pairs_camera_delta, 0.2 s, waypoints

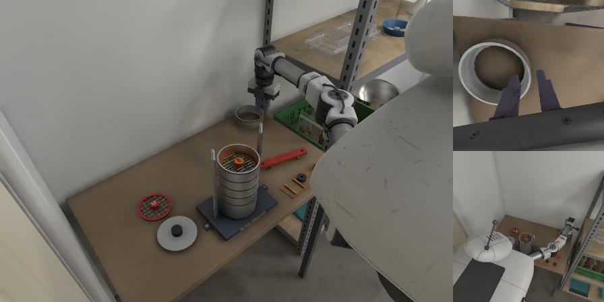R 140 -162 1248, 2 74 67, 84 36 -41, 24. Base. Camera 809, -2 -73 -68

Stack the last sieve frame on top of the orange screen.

position x=+0 y=+2 z=+3 rotation rx=+0.2 ry=-0.2 rz=+0.2 | base forward=+0 left=+0 turn_left=+0.0
